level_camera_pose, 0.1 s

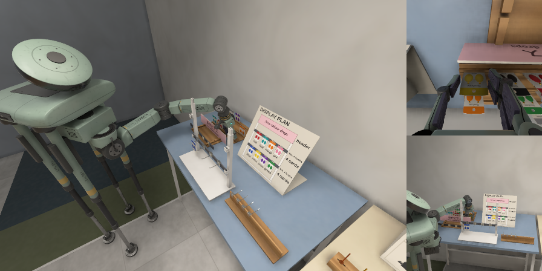R 135 692 932, 29 94 16, -49 0 87, 58. Base. Camera 747, -4 60 80, 100 7 0
R534673483529594516451500587058 B500500500

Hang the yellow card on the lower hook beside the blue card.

R534673483529594516451500587045
